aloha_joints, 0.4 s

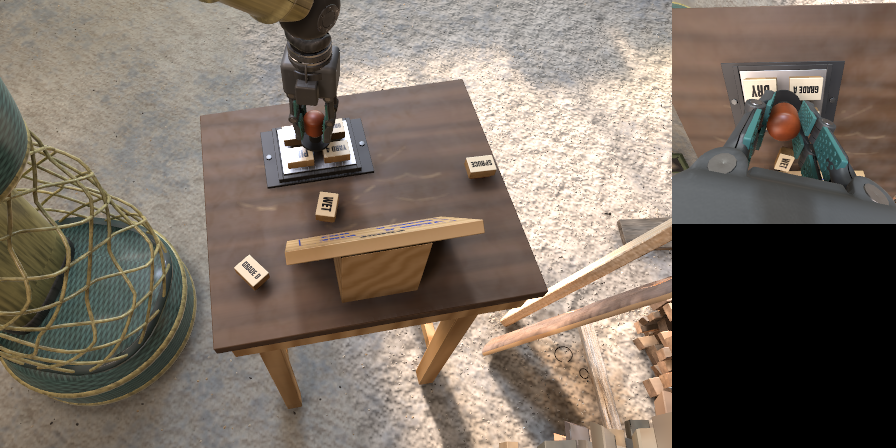R joints 133 -6 36 96 -32 -46 142, 696 136 80, 0 -1 -100, 100 4 0, 33. Torso joints 599. Base. Camera 842 -423 753, -10 48 -87, 98 18 -1
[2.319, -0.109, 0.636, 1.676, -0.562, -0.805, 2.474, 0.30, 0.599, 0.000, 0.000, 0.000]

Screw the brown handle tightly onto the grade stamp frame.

[2.391, -0.224, 0.517, 1.670, -0.306, -0.745, 2.996, 0.22, 0.599, 0.000, 0.000, 0.000]
